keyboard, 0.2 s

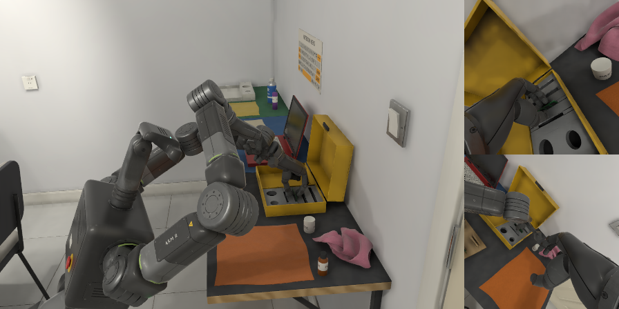R 14 465 981, 0 100 0, 94 0 35, 52, tips 15 13 124, 24 80 126, 6 80 125, -10 40 66, -21 39 60. L 170 663 1137, 1 100 6, -100 1 -9, 13, tips 15 -33 125, 24 -61 125, 6 -61 126, -10 -40 58, -22 -41 51. Base. Camera 713, -2 41 91, 100 5 0

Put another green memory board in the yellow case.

R> x1 L> r1 z2 middle 1 -1 -1 ring 0 -1 2 little 0 1 2
